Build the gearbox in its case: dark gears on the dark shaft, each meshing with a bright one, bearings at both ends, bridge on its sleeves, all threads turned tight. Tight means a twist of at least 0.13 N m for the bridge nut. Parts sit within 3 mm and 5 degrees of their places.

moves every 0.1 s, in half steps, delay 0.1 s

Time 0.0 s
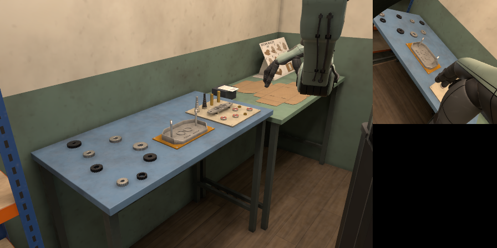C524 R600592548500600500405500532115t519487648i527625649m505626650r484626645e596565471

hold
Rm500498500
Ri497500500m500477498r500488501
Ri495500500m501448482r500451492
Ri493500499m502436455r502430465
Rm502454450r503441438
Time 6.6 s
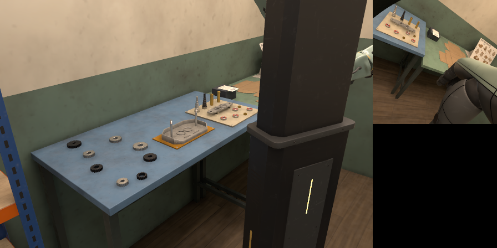C524 R678592542500600500459500591081t520487647i520621650m508553590r486548580e619565493

hold
hold
hold
hold
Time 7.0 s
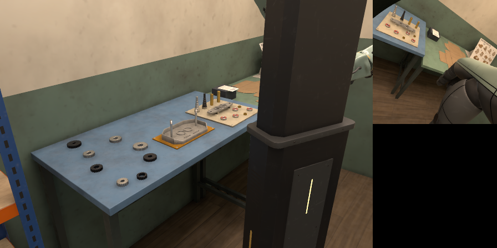C524 R678592542500600500459500591081t520487647i520621650m508553590r486548580e619565493

hold
hold
R479506511t500501500i499500500
R456514525t500504501i500497500
R436520535t500507501i500494500
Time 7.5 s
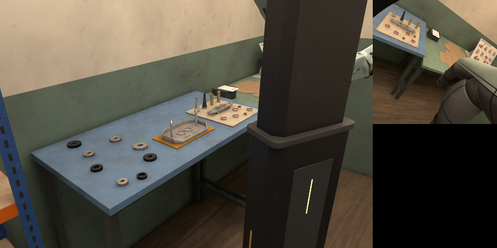C524 R677593543500600500459500591080t520487648i520620650m508553590r486548580e618566493

R424522542t500509501i500491500
R416524544t500510500i500490500
R412522546t500510500i500490500
R411522548t500511500i500490497
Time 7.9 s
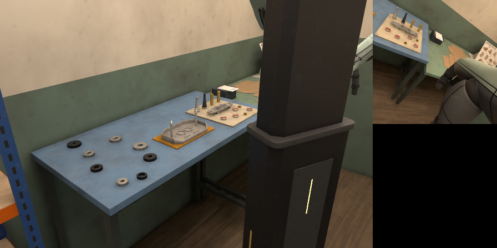C524 R658598553500600500459501591062t520499649i519608650m508553590r486548580e606574495

R411520548502498501500t500510499i500490491
R411520548t500510495i501490486
R413518549t500511487i502491484
R411518548t502511482i501496492
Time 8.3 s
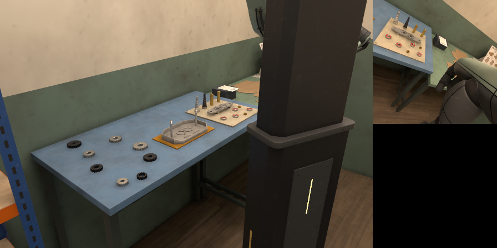C524 R639602564501600500459500591041t520513646i520593638m508553590r486548580e592581497

R411518548t501506489i501497495
R411518548t501504492
R411518548500498500500t500502500i501497499m500500499r500500499
R411520548t500500499i500500499m500499500r500501500
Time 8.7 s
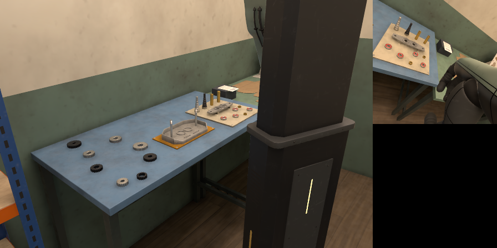C524 R619606575501600500458501591029t522523630i522589631m508553590r486548580e581585497

R411520548t500500501i500499499m500499500
R413520549t501501498i500501500m500500501r500500501
R412522546t500501498m500501500
R412524546
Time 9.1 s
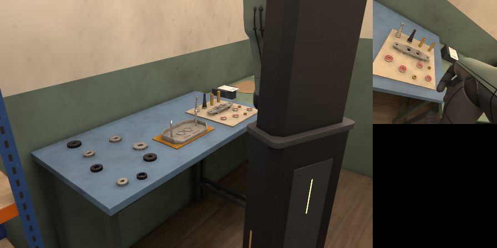C524 R599611586501600499458501591028t522524630i522588630m508552590r487549580e571588498

R414526548
R414532548502498501500
R416536547
R420542545
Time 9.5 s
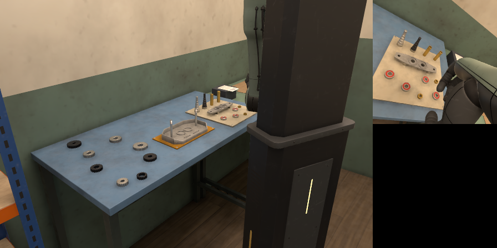C524 R580617596501600499457501590028t522524629i522589631m508553590r487548580e564589498

R424548542
R437556534
R454560525
R473554516
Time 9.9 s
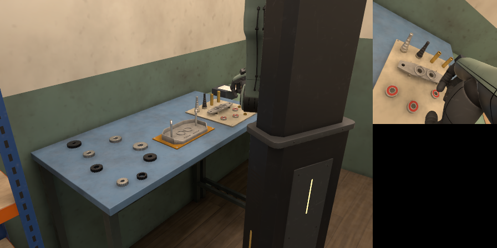C524 R565629605501600499457501590028t522524629i522589631m508553590r487548580e560589499

R489542507
R499524502
R500508500502500501500
hold
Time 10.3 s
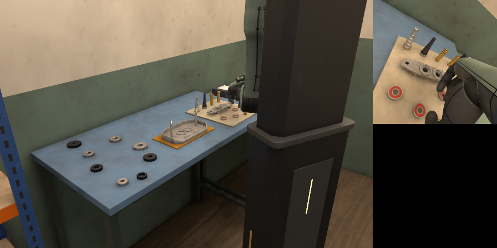C524 R562636606501600500457501590028t522524629i522589631m508553590r487548580e558589499

hold
R500520496
R501542491
R499554490
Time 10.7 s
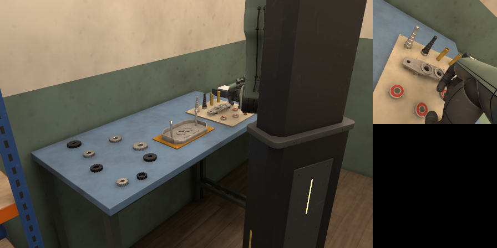C524 R562639606500600500457500590028t522524629i522589631m508553590r487548580e558589498

R498554492
R499544494
R499530497
R500514500
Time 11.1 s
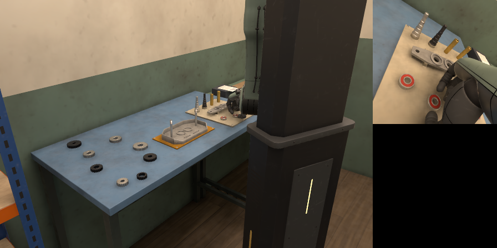C524 R562650604500600500457500590028t522524629i522589631m508553590r487548580e558590496

hold
hold
Rt501504500i500497501
Rt501507500i501493501
Rt501510500i501490501
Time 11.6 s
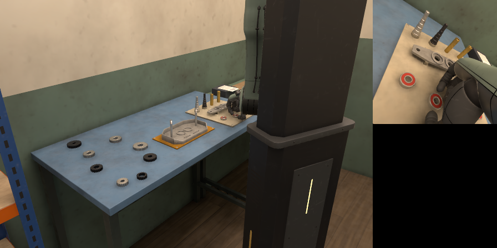C524 R562651604500600500457500590027t522524629i522588630m508553590r487548580e558590496

Rt500510500i501489500
Ri500495500
Rt500495499i500500499r500500499
Rt500497498i500498498m500500498r500500497
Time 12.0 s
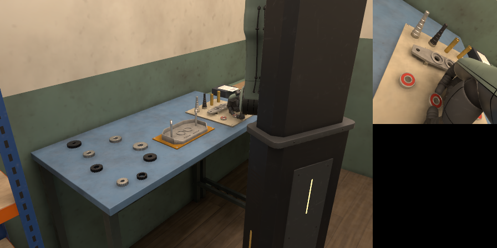C524 R562651605500600500457500590014t522533629i523579631m508553590r487548580e558590496

Rt501500498i501495498m500499496r500500496
Rt500503499r500500496
Rt500505499i500495499m500500496r500500496
R498492499i501494499m500500496r500500497
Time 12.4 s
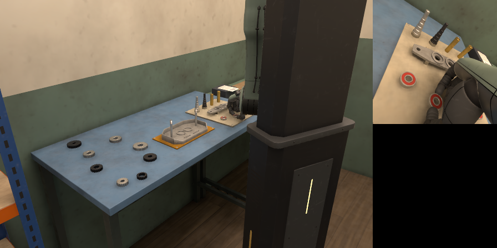C524 R562651604500600500457500590015t523531628i524578629m508552586r487548576e558590496

R498476499t500504499m500500496r500500497
R492458495500494500500m500500496r500501497
R476442482500484500500m500500496r500501497
R457438471500474500500t500505498i501493498m500500496r500501497
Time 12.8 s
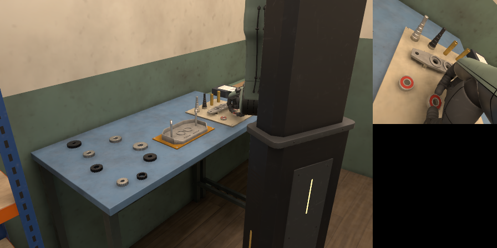C524 R562647604500600500456500590013t523532629i524577630m508552582r487549573e558590496

R440444460499466502500
R430454454499462502500m500501498r500501498
R425462451499462502500
R421470448497462501500
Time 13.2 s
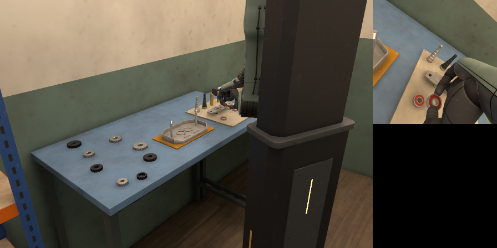C524 R549634596500600501436500577013t523532629i524577631m508553577r486550569e556591492

R420474447497462501500m500501499r500501499
R419480445499462502500
R418484446499462502500
R418486446499462502500
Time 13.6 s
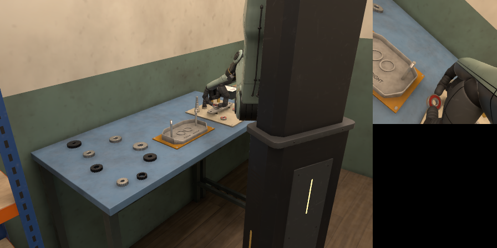C524 R534628586501600501419500558014t523533629i524577631m508554576r486551568e553592488

R416490445497462501500
R417494444497462501500
R417498444499462502500
R418502446498462503500
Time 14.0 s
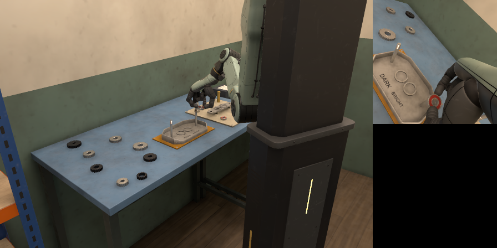C524 R516626573501600500406501533014t523533629i524577631m508554576r486551567e550592485

R418508446498462503500
R428520453499468502500
R447534464499478502500
R469550478499488502500
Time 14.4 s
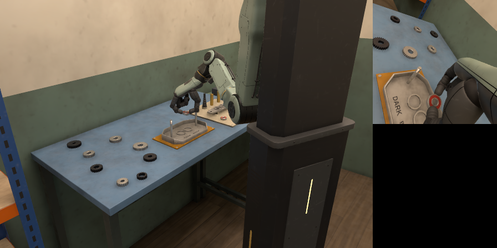C524 R499627562501600500400501506014t523533629i524577631m508554576r486551567e548592484

R487566490
R497570498
R500558500
R500536500
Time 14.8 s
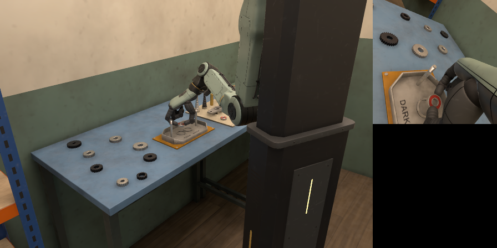C524 R493641558501600500400501498014t523533629i524577631m508554576r486551567e548593482

R500516500
hold
hold
hold
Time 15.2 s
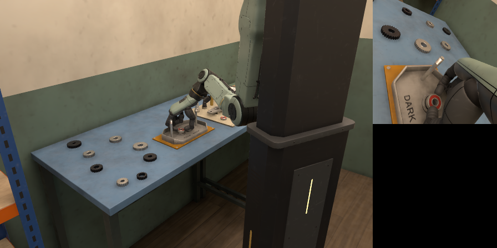C524 R493646558500600500400500498014t523533629i524577631m508554576r486551567e548593482

R497500501503500492500
R497502501504500482500
R496502500504500479500
R496502500503500480500
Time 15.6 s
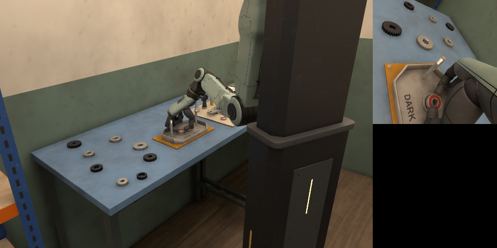C524 R493646558507600502400507498014t523533629i524577631m508554576r486551567e548593482

R498502499501500487500
hold
R501502498
hold
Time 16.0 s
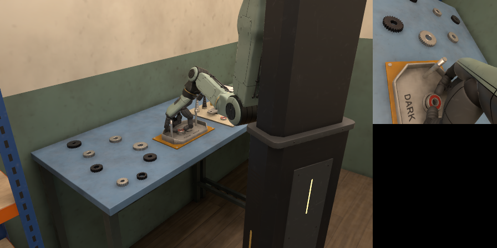C524 R493647558517599503401517498014t523533629i524577631m508554576r486551567e546592483

R500500500
hold
Rt500503498i501494498
Rt500501499i500498499
R500498500t500499500i500501500
R500496500
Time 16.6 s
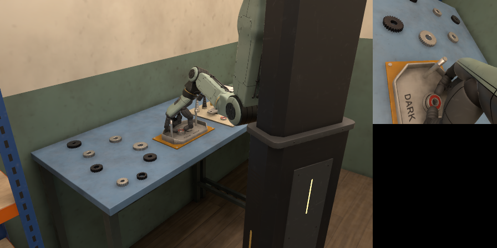C524 R493647558517599503401517498014t523532629i524577631m508554576r486551567e546592483

R500492500t500499500i500501500
R500474500t500498500i500501500
R500454500t500496500i499505500m500499505r500498505
R502438501t500494500i499508500m500498509r500499506
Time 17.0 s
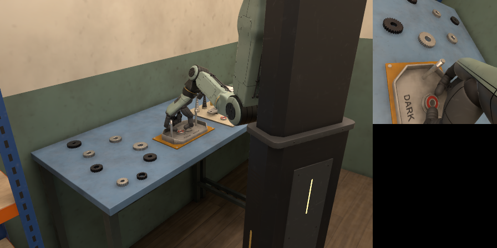C524 R493644558517599503401517498016t523531629i523579631m508554576r486551567e546592483

R505432503t500497499m500498509r500499506
R520440517499502502500m500500507r500499506
R541456533498506503500m500500505r500499506
R562472548500508504500
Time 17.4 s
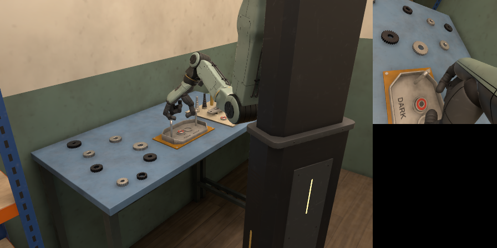C524 R495630559516599503401516499024t523526629i522586631m508552586r487549575e546592486

R574482558499508506500m500500502r500499502
R581488563499510506500
R581494563499510506500
R581502563500510504500
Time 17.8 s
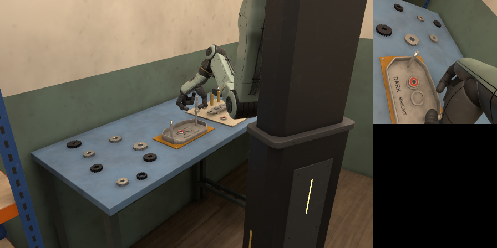C524 R510626571511599501401511505024t523527628i522586631m508552589r487548579e548591493

R581506563501510506500
R581510563501510506500
R580514561501512506500
R578522560499512506500
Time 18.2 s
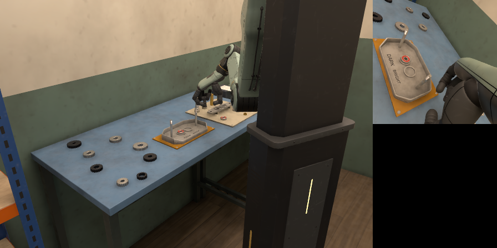C524 R528627585505600500401505513024t523527628i522586631m508552589r487548579e553588503

R574530556500510504500
R558542543502506504500
R539552529503504502500
R518550513
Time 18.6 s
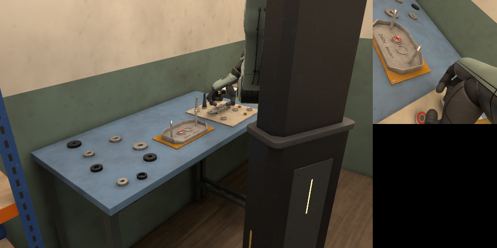C524 R543634597500600499402500520024t523527628i522586631m508552589r487548579e559584512

R502540504501502498500
R497522498
hold
R500500500
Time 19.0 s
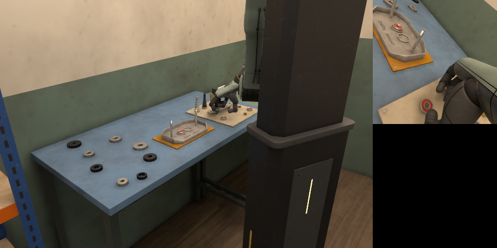C524 R545642598500600500402500521024t523527628i522586631m508552589r487548579e560584513

hold
R500504500t500498500i500501499
R500522500t499497500i499502499
R499540497
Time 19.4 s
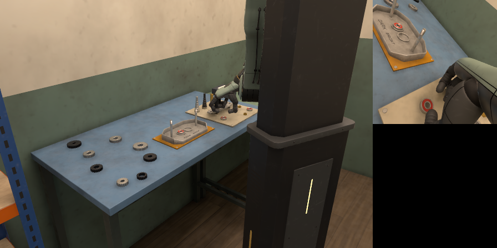C524 R545643598500600500402500521025t523526628i522587630m508552589r487548579e560584513

R501540498
R500532500i500501500
R500516500
hold
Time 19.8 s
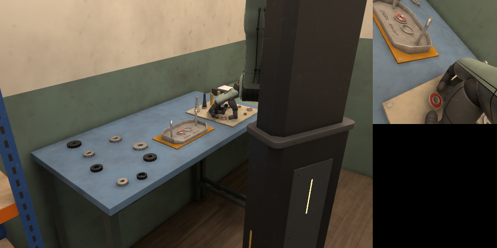C524 R545651598500600500402500521027t522524628i522588629m508552589r487548579e560584513

R501504498i500501501
hold
Rt501502500i500499501
Rt500505500i500496501
Rt500508500i500492501
Rt500510500i501490501
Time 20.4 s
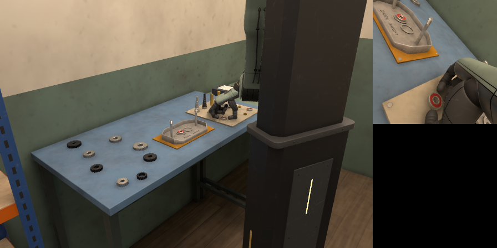C524 R545651598500600500402500521023t522527628i522586629m508552589r487548579e560584513

Rt500509500i501490501
Rt500497500i500500501
Rt500498499i500500499m500500498r500501498
Rt501501498i501498498m500500496r500500496
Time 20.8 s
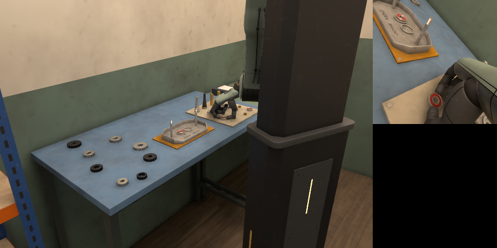C524 R545651598500600500402500521016t522531629i523580630m508552589r487548579e560584513

hold
Rt501505499i501495499m500500496r500500497
R499498497i500495500m500500496r500500497
R499486497m500500496r500500497
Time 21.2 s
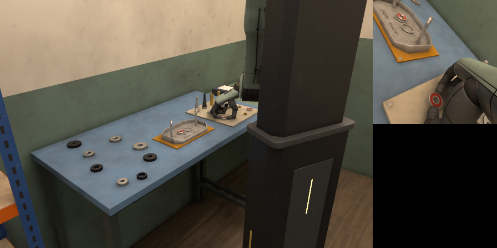C524 R546651598500600500402500521014t523532628i524579629m508552585r487548575e560584513

R497472498t500505499i501495499m500500496r500501497
R490452494500498500500i501494498m500500496r500501497
R481440486500494500500m500500496r500501497
R464436475500492500500
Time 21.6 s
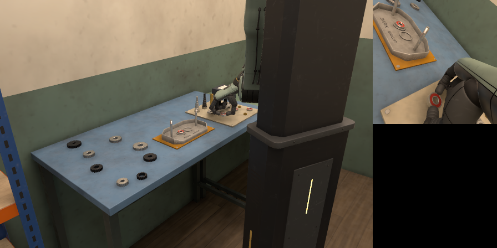C524 R544643597500600500402500520013t523533629i523579630m508552579r487549571e559584512

R446438462499492502500t500505498i501494498m500501498r500501498
R433446453497490501500
R427456447497490501500
R422466444499490502500m500501499r500502499
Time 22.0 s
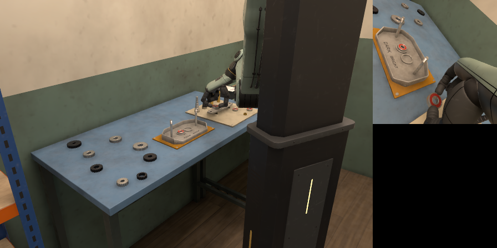C524 R534632590500600501401500514014t523533629i523578630m508553577r487550569e555587506

R420476443499490502500
R418484442499490502500
R418492442499490502500
R423504445499490502500
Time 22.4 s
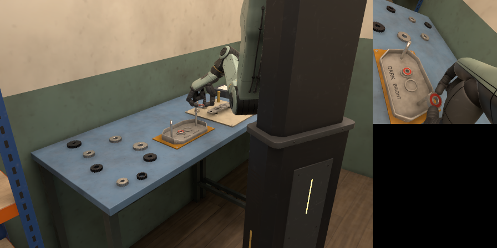C524 R514626576500600501400500506014t523533629i523578630m508554576r486552567e550590497

R434516451499492502500
R453534466499494502500
R474550481
R491564492
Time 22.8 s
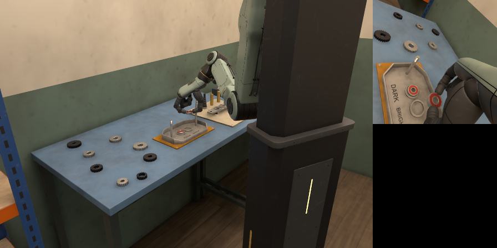C524 R502631567501600500400501501014t523533629i523578630m508554576r486552567e548591490

R498568499
R500558500
R500542500
R500522500
